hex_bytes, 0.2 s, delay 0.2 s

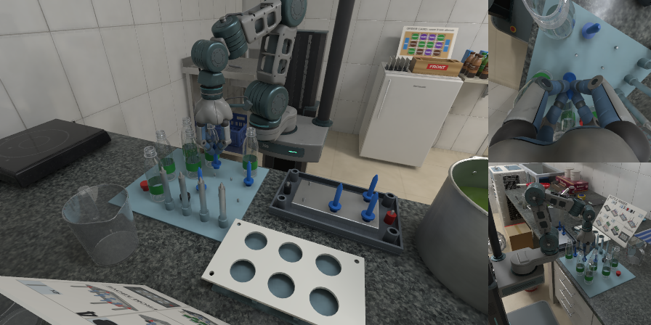R -84 366 641, 0 100 0, -67 0 -74, 6, tips 0 -12 157, 12 0 156, 0 14 158, -13 0 157. Base. Camera 484, 1 55 84, 100 -1 0

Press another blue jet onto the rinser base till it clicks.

A1D7A06677F581B71FFFF80081A7E67D98007D98007D97D98278007D9800800800
